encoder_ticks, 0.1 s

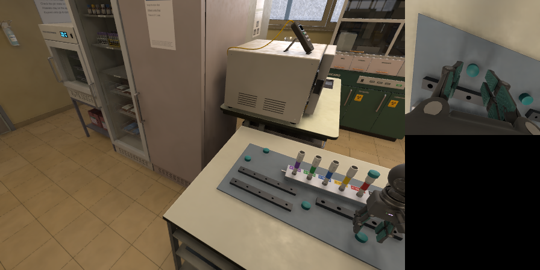R joints 157 55 -5 122 -75 -49 55, 549 -487 67, 0 -1 -100, 38 92 -1, 50. Torso joints 654. Base. Camera 138 11 671, 82 11 -56, 13 -99 0
3835,2677,1996,3440,1190,1492,2679,50,654,0,0,2048

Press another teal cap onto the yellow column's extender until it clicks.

3814,2681,1998,3438,1180,1507,2678,50,654,0,0,2048
